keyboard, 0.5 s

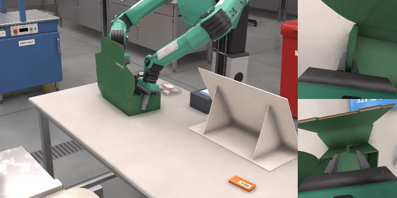R -149 667 1902, -1 100 0, 84 1 54, 52. L -24 726 1681, -25 96 -15, -53 0 85, 9. Base. Camera 759, 0 38 93, 100 -1 0

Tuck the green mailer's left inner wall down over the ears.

L> d2 f16 s1 x1
